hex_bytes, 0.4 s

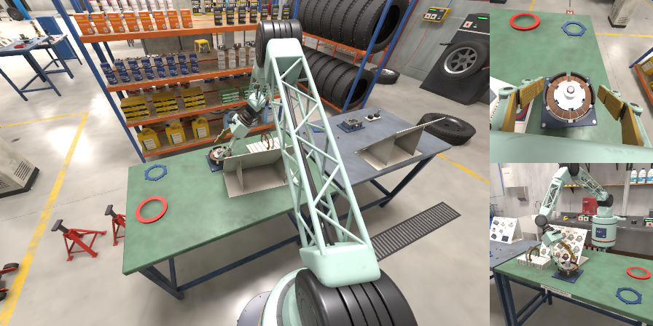R -163 754 879, -64 75 -15, -22 0 97, 140. Base. Camera 1712, 0 71 71, 100 0 0

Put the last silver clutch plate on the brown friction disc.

8038314CF7DA7F877728E800800800
